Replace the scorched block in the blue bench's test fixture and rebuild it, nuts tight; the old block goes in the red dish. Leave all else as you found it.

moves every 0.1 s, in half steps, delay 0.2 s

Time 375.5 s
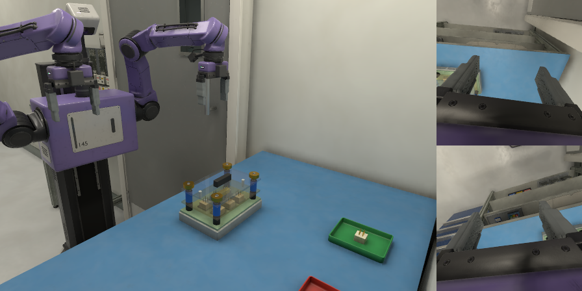C520 R407553445500600500571500570094e327522438 L497553502500600500571500570094e424510541

hold
R500496500 L500496500
R500488500e500488500 L500488500e500488500
R500474500e500474500 L500474500e500474500
R500460502e500460500 L500460500e500460500
R500450502e500452502 L500450502e502454502
R500442500e502450502 L500442500e502450502
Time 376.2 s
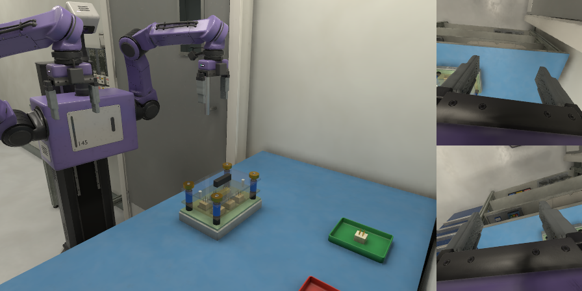C520 R407550445500600500571500570094e327520438 L497551502500600500571500570094e424508541

R500442500e502450500 L500442500e502450502
R500446500e500450500 L500446500e500450502
R500450500e500450500 L500450500e500450500
R500452500e500450500 L500452500e500450500
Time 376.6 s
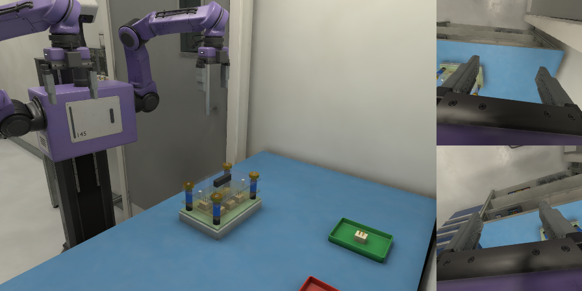C520 R407540445500600500571500570094e327510438 L497541502500600500571500570094e424499541

R500452500e500450500 L500452500e500450500
R500452500e500450500 L500452500e500450500
R500450500e500450500 L500450500e498450500
R500448500e500450500 L500448500e500450500
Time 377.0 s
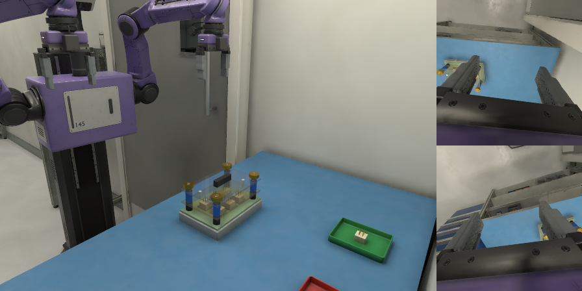C520 R407531445500600500571500570094e327501438 L497532502500600500571500570094e425490542

R500448500e500450500 L500448500e500450500
R500450500e500450500 L500450500e500450500
R500452500e500450500 L500452500e500450500
R500452500e500450500 L500452500e498450500
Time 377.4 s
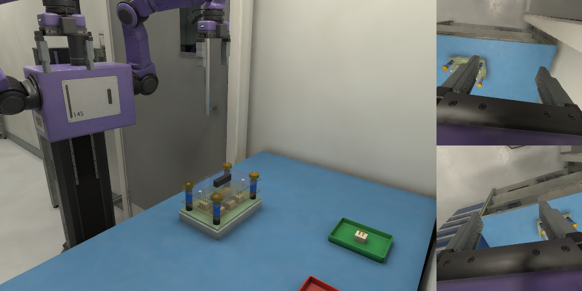C520 R407521445500600500571500570094e327492438 L497522502500600500571500570094e425480542

R500454500e498450500 L500456500e498450498
R500464500e496456496 L500464500e494454496
R500478500e498472496 L500478500e496468498
hold
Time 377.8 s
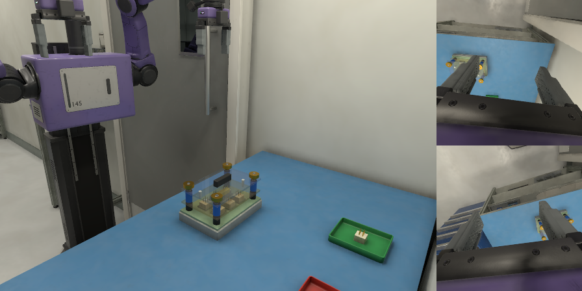C520 R407512445500600500571500570094e327482438 L497513502500600500571500570094e424471541

R500498500
L500498500
hold
hold
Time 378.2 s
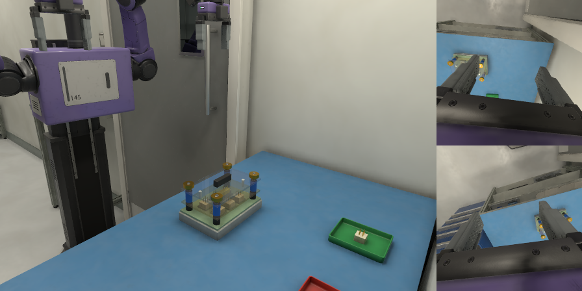C520 R407510445500600500571500570094e327479438 L497511502500600500571500570094e424467541

hold
hold
Le511490521
Le520484537
Le523484542
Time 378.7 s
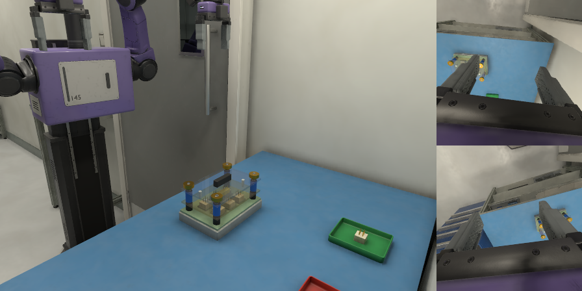C520 R407510445500600500571500570094e327479438 L497510502500600500571500570094e424467541

hold
hold
hold
hold
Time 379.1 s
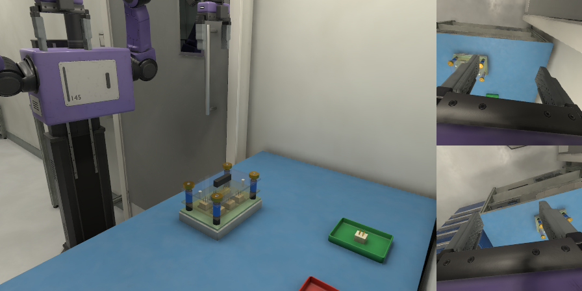C520 R407510445500600500571500570094e327479438 L497510502500600500571500570094e427464547

B504500499
L500500502 B514500498
B528500495
B542500493
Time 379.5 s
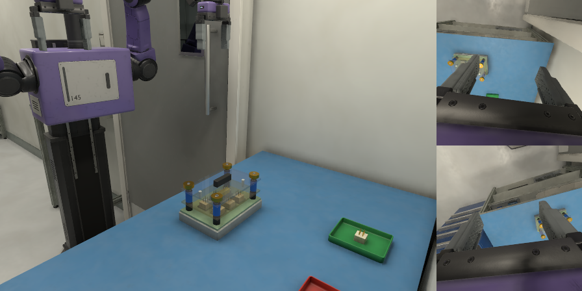C520 R407510445500600500571500570094e327479438 L497510501500600500571500570094e428464547

B552500491
B558499490
B559499489
B555499491
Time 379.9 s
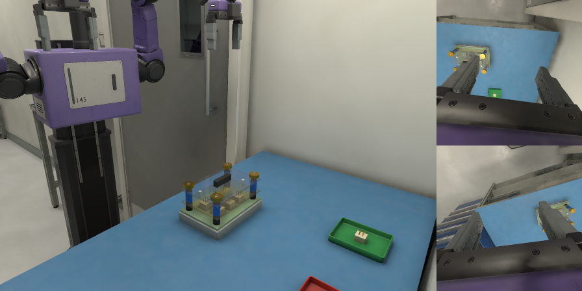C520 R417509432500600500572500569094e337479426 L508510488500600500572500569094e439464534

B548500493
B537500494
B524500496
hold
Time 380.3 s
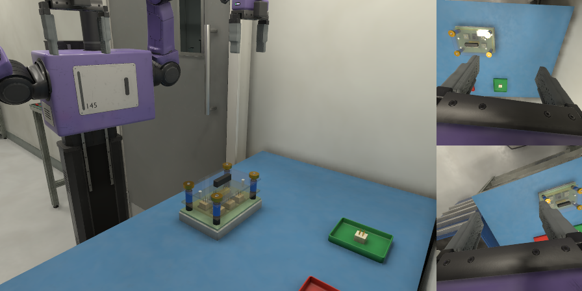C520 R431510413500600500575500567094e350479410 L523511465500600500574500567094e455464515

hold
hold
hold
hold
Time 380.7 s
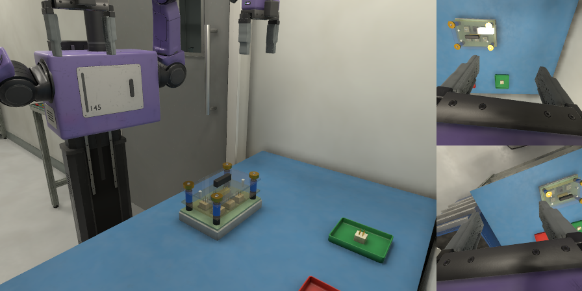C520 R434510408500600500575500566094e353479406 L527511460500600500575500566094e460464510

hold
hold
hold
hold
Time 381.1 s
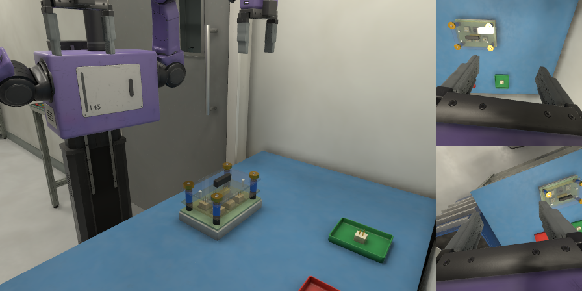C520 R434510408500600500575500566094e353479406 L527511460500600500575500566094e459464510

hold
hold
hold
R502500498
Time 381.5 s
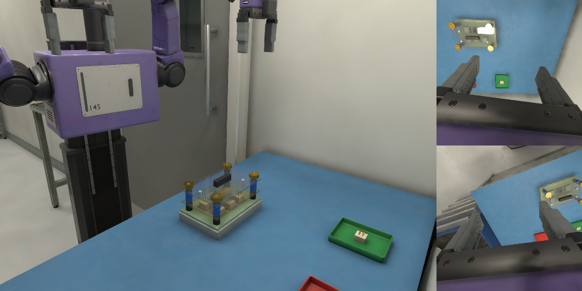C520 R433510409500600500575500566094e353479406 L527510461500600500575500566094e459464510

R508504493496502498500
R517510483492504496500
R530514474488504493500
R540518464485506491500
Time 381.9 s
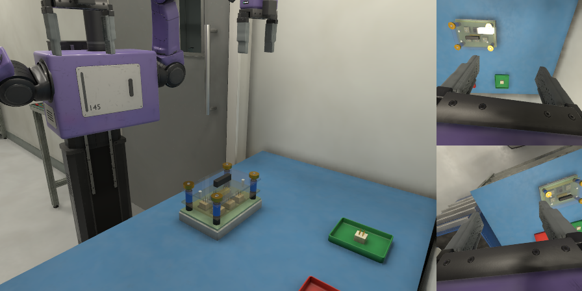C520 R434510408500600500575500566094e354479406 L527510460500600500575500566094e459464510

R551522457481506487500
R561524450477508483500e522502495
R572526444475508478500e526502496
R582526441474508474500e530502496
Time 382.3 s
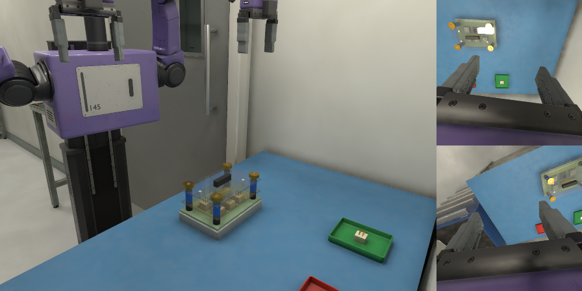C520 R441513402506599490578502563094e357479405 L527510460500600500575500566094e459464510

R594528440472506470500e535508490
R604528440470504466500e539510490
R614528447472500462500e541512489
R621526456475496458500e543514489
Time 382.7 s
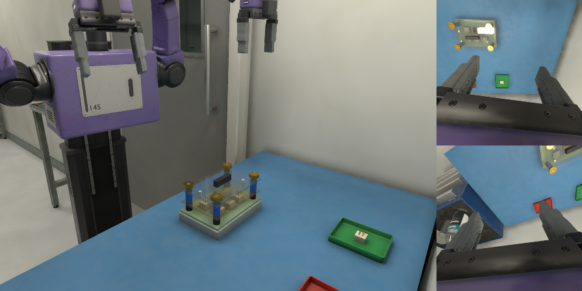C520 R456518392519595474581500559094e362480404 L527510460500600500575500566094e459464510

R628526468479492455500e545518487
R635526483483488451500e547522487
R638526503487482447500e549524487
R639524523493476445500e551528489
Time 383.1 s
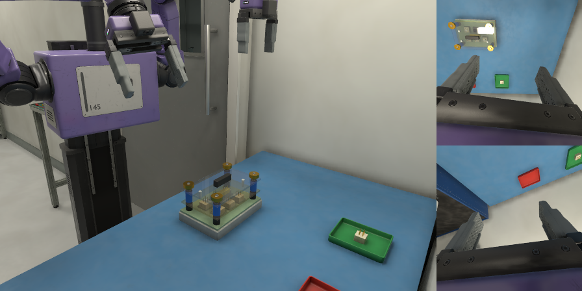C520 R478523383542582460579490561094e371482402 L527510460500600500575500566094e459464510

R636522543499470446500e551530491
R629518558503466446500e552530495
R620512572507460448500e554528497
R609506581511454453500e554528501
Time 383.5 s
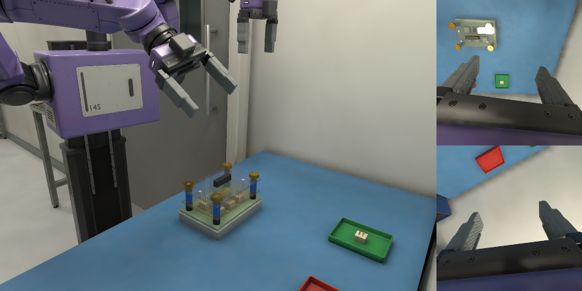C520 R503528386570561464563469571094e381487400 L527510460500600500575500566094e459464510

R596502590513450457500e554526505
R578504593512446467500e553526511
R560512598509440479500e553524515
R540522595507438490500e551522519
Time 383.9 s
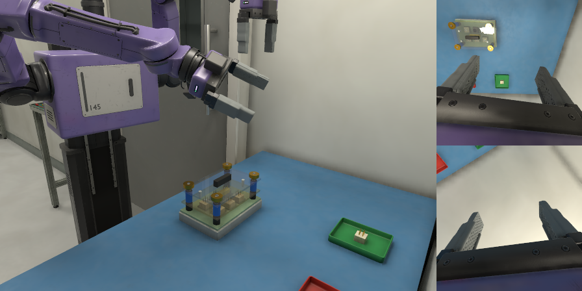C520 R524530400592538489530450581094e392492401 L527510460500600500575500566094e459464510

R518544591503438508500e551520521
R499564580499442522500e549518523
R480582563492446538500e546518527
R465596544485454549500e544516529
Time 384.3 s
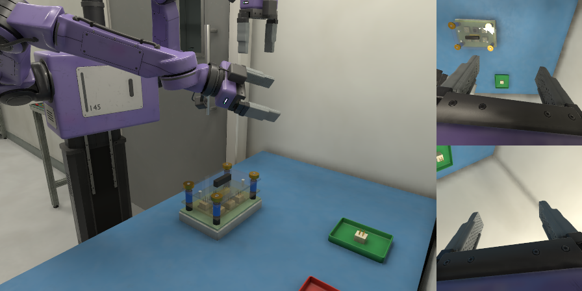C520 R533534418592530526494444583094e401496405 L527510460500600500575500566094e459464510

R451604521480464557500e542514531
R442604498476474563500e538514530
R435598478470484564500e536516528
R434586460466492564500e532516528
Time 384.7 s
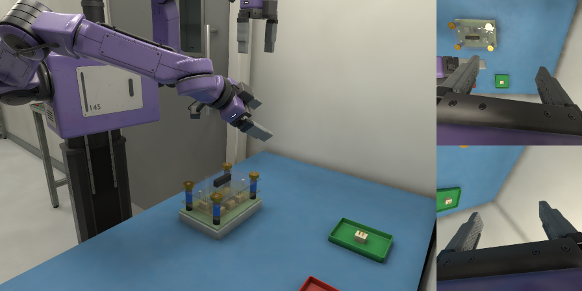C520 R528550427568556548484448584094e410499410 L527510460500600500575500566094e459464510

R435570448464498560500e530514528
R438554440462504556500e526512526
R444540436461508548500e523510523
R450528439463510542500e521512521
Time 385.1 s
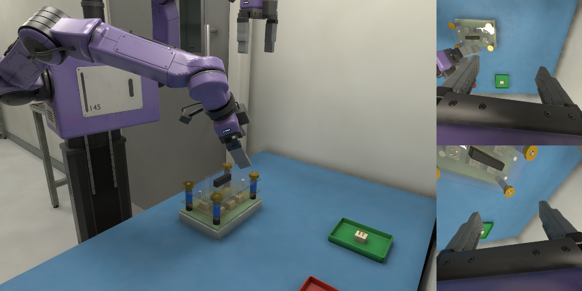C520 R516567420536586537496461592094e416502415 L527510460500600500575500566094e459464510

R458516443466510534500e517510519
R463508450470510528500e515508515
R472502460475508520500e511504513
R480498471481506515500e507504508
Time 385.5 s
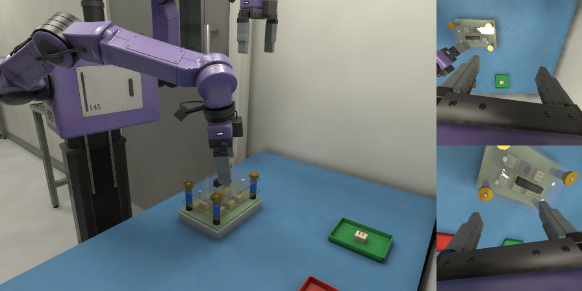C520 R507573410513598517508482598094e419504418 L527510460500600500575500566094e459464510

R487498483489504509500
R495498492
hold
hold
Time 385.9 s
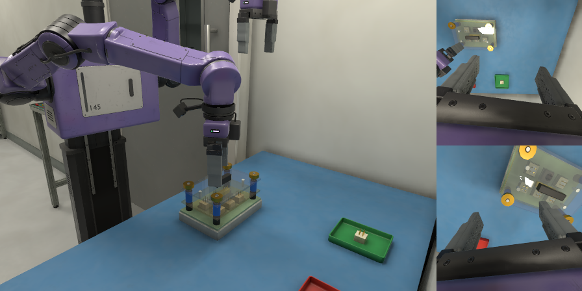C520 R502573403501600501514499599094e421504420 L527510460500600500575500566094e459464510

hold
Le509496513
Le528490536
Le548486559
Le562488568
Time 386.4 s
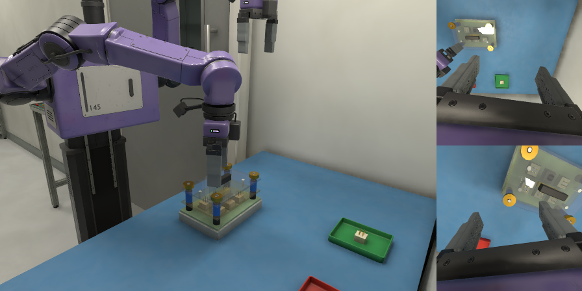C520 R502573402500600500515500599094e421505420 L527510460500600500575500566094e460464510

Le570496569
Le574504565
Le576512559
Le579520553
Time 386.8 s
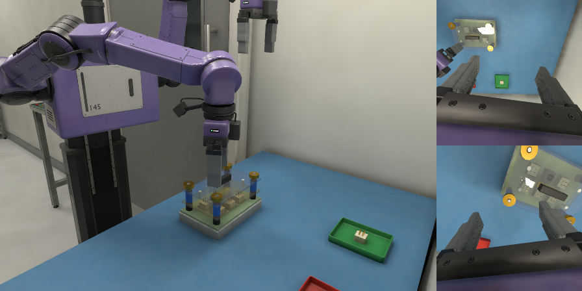C520 R502573402500600500515500599094e421505420 L527510461500600500575500566094e470462522

Le579528545
L500500500e580534539
R500500500498508500460 L494500496500510500460e572536529
R500502500498524500460 L481500487500526500460e549528513
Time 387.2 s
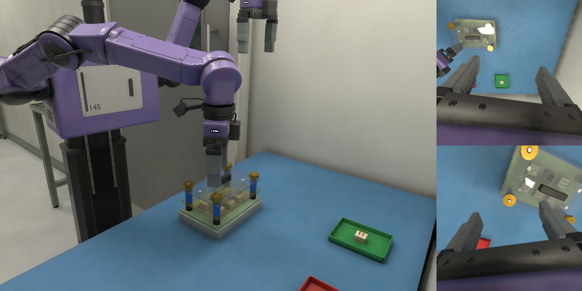C520 R502573402500600500515500599094e421505420 L527510460500600500575500566094e484465532

R500506502500544500460 L466506474500552500463e530520498
R498508502500562500481 L450512463500578500500
R500498500500484500500 L500500500500500500500
hold
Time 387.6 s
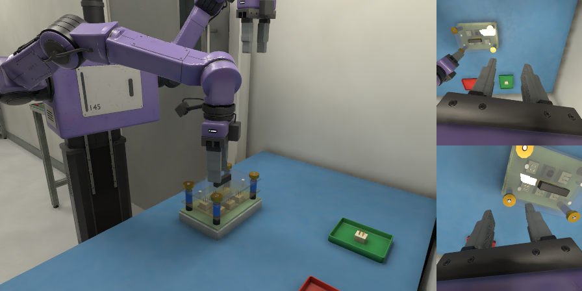C520 R502574402500600500528500596052e421504421 L525510459500600500579500561042e493470536

hold
R498500498
hold
hold
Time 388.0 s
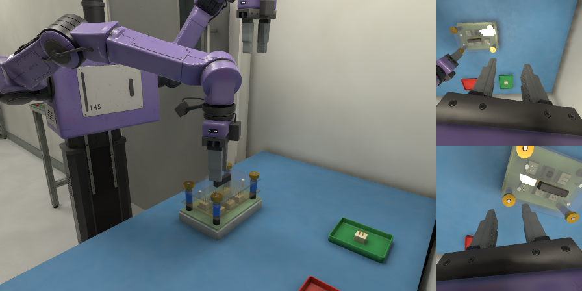C520 R502574402500600500521500598042e421504421 L525510459500600500579500561042e493470535

L500502500500504500500
L498506498500510500500
L496512494500518500500e502502496
L495518490500526500500e500500494
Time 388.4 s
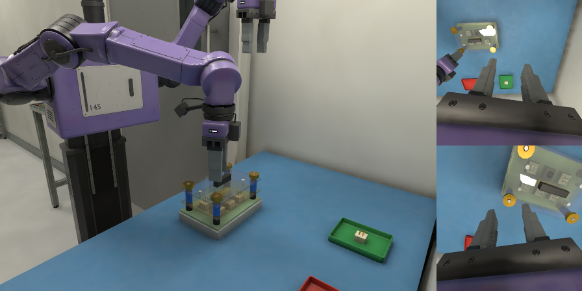C520 R502574402500600500521500598042e421504421 L525510459500600500580500560042e493470535

L493524488500532502500e499498490
L491530485502540502500e499498490
L489536483502548502500e499500488
L489540481500556502500e499500486
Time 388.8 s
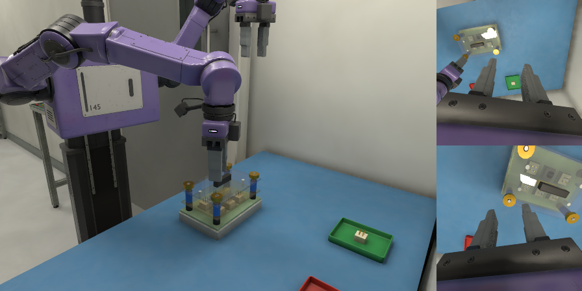C520 R502574402500600500521500598042e421504421 L524513458500600500588500548042e493470535

L487546479500562502500e499500486
L487550479500568500500e499500484
L485554479500574500500e497500484
L483558479500578502500e497500482
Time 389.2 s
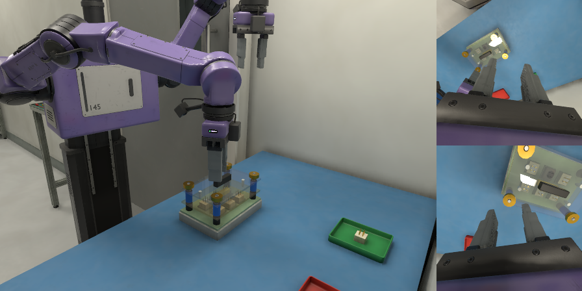C520 R502574402500600500521500598042e421504421 L522521454499600501599501515042e493470532

L483560481500582502500e497502482
L483562483498586502500e497502482
L483566485498588502500e497502482
L483566485498590502500e497502480
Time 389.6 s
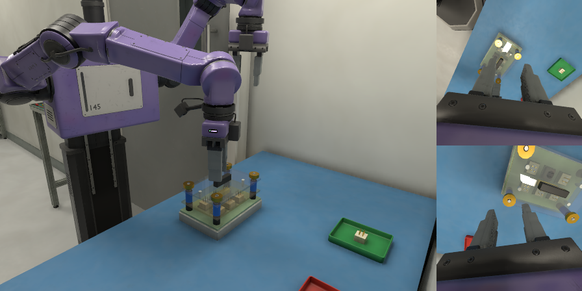C520 R502574402500600500521500598042e421504421 L520532450499600502594502466042e493470528

L483566487498592500500e497502478
L483566489498592500500e497502480
L484566493498590500500e499502480
L484564495498588502500e497502480
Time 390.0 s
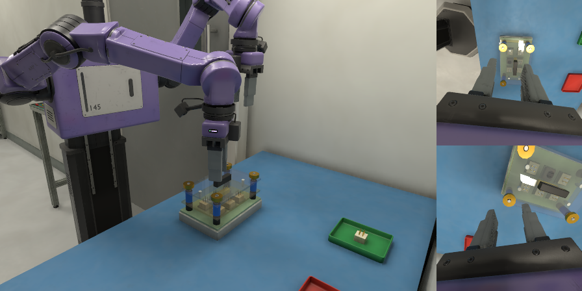C520 R502574402500600500521500598042e421504421 L516544447499600502561502420042e492471525

L484560497498586500500e497502482
L484556499498582500500e497504482
L486554499498578500500e497504484
L486548501498572500500e497504484
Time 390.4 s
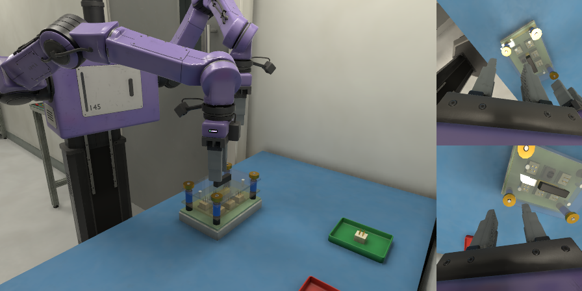C520 R502574402500600500521500598042e421504421 L514556446499600501508501400042e492471521

L488544501498566500500e499502486
L488540503498560500500e499502486
L490536503498552500500e499502488
L492530503500546500500e499502490
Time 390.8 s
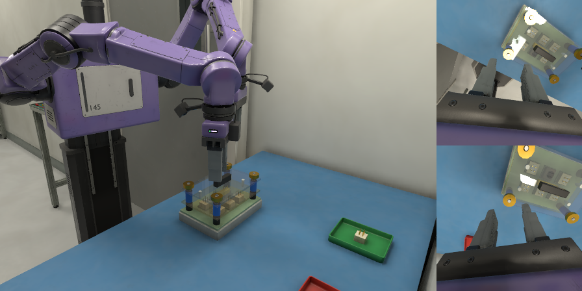C520 R502574402500600500521500598042e421504421 L511566446500600501461501408042e492472518

L494522504500536500500e499502492
L494518504500528500500e498502494
L496512502498520500500e498500498
hold
